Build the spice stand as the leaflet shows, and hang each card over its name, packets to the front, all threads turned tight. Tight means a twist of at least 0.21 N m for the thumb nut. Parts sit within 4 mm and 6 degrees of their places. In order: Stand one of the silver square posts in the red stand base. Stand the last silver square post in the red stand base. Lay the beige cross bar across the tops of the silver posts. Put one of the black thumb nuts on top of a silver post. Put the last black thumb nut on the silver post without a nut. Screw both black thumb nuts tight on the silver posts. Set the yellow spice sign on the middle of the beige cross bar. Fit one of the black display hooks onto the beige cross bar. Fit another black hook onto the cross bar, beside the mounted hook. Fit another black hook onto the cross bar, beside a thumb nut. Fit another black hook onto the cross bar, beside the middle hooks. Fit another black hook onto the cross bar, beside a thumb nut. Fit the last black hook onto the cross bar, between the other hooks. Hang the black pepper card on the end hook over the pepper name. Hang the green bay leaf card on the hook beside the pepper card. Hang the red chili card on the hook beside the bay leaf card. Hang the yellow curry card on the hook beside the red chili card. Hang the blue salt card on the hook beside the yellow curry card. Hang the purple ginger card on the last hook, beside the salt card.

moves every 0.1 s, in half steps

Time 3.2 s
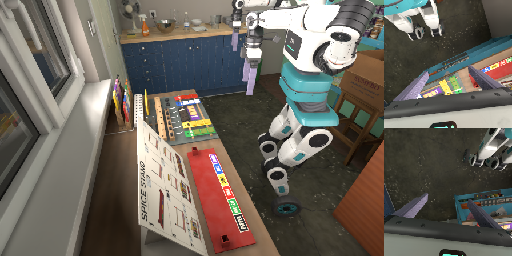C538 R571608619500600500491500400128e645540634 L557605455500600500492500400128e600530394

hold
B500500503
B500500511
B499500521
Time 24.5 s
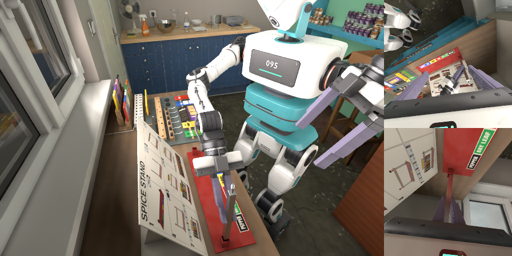C538 R518633317515570430598500521015e503589438 L564585338458591506487500401128e650572324

R495502494
R499504498
R500506500
R499512502
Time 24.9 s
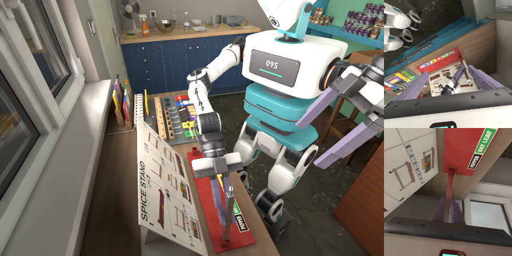C538 R517634316515570431598499520015e503590438 L564585338458591506487500401128e650572324

R500518500
R500522500
R500524500
R500522500
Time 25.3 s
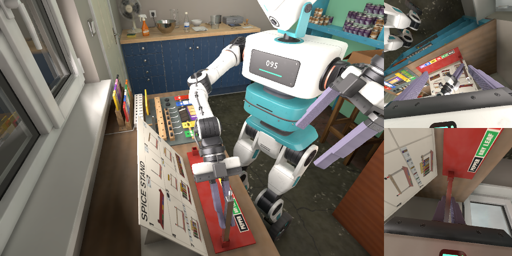C538 R517639316515570431598499520015e504592438 L564585338458591506487500401128e650572324

R500522500
R500522500e502504501
R499514502
hold
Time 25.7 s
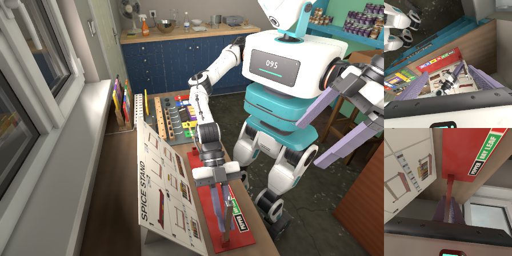C538 R517643316515570430598499520015e504593438 L564585338458591506487500401128e650572324

hold
hold
R500504500502500501513
hold
hold
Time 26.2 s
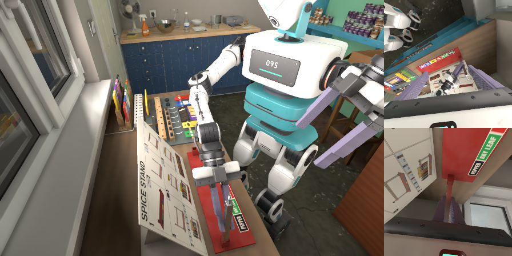C538 R517643316515570430598499520015e504593438 L564585338458591506487500401128e650572324

hold
hold
hold
R497488510
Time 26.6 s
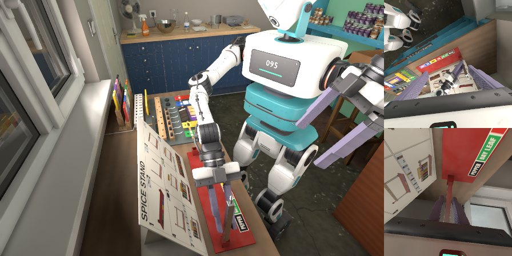C538 R517643316515571431598499520028e505593438 L564585338458591506487500401128e650572324

R494470527
R488460547500506494494
R483462558503514484500
R477466570506526473500
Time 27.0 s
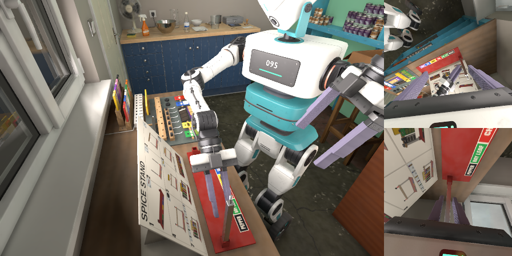C538 R515636325515570430599494515028e496592447 L564585338458591506487500401128e650572324

R468466587509536463500e443496579
R460468599511544457500e444494592
R456470606510546453500
R451476611510546451500
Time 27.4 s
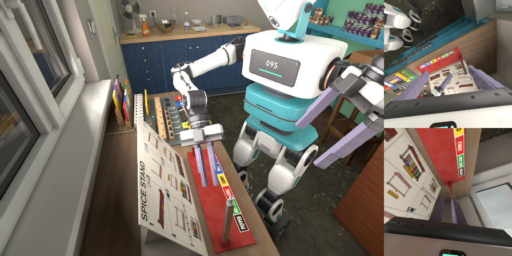C538 R508630343514570430594469487022e484591466 L564585338458591506487500401128e650572324

R446482613510548451500
R443486615512548451500
R443490615512546451500e485498614
R439494613510546451500e494494613
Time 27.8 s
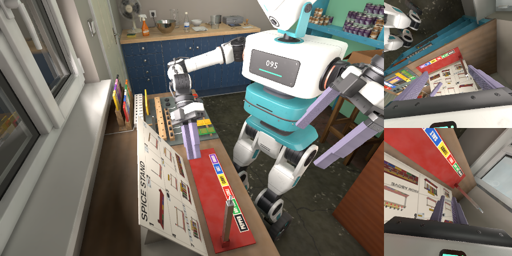C538 R496626367514570430567442454022e479593491 L564585338458591506487500401128e650572324

R437498613510548451500e504496614
R437504613510548451500e513494612
R437506613510548451500
R436510610510548451500
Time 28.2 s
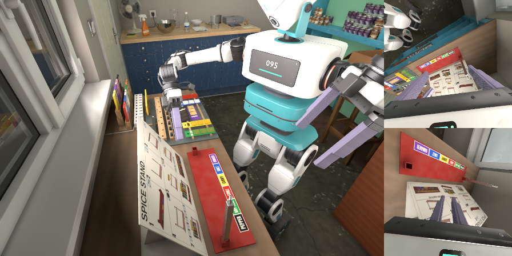C538 R483625392514570430523429433022e481591516 L564585338458591506487500401128e650572324

R435514608512546451500
R436520604512546451500
R437524600510548453500
R440528597510548453500
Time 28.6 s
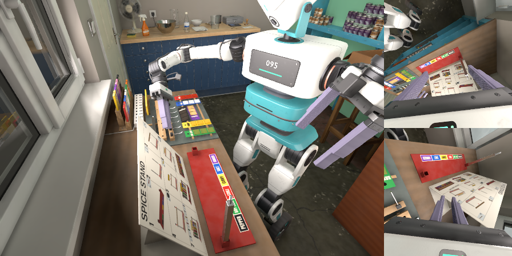C538 R467629418514570430465438430022e488588533 L564585338458591506487500401128e650572324

R441532593512546453500
R443538587512546453500
R447546580510548453500
R451552573509548455500
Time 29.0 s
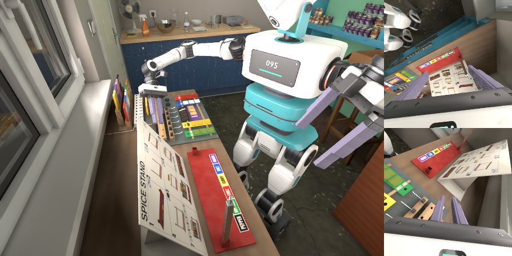C538 R455638437515570430424463446022e493586542 L564585338458591506487500401128e650572324

R456558564511546455500
R462560551510542459500
R473558536508536465500
R483550522507526475500e496506493
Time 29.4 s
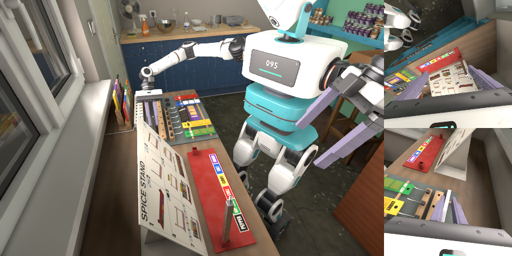C538 R447650449515570430404493473022e494588542 L564585338458591506487500401128e650572324

R490544512504514487500
R494532505501506496500
hold
R500504500502502501500
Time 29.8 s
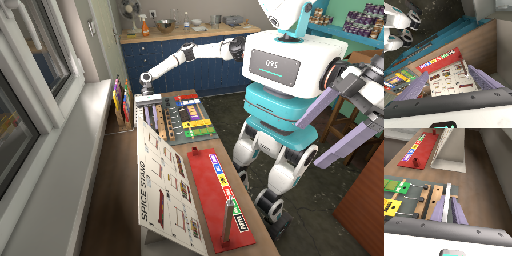C538 R445657451515570430402500479022e493589541 L564585338458591506487500401128e650572324

hold
hold
hold
R500512500
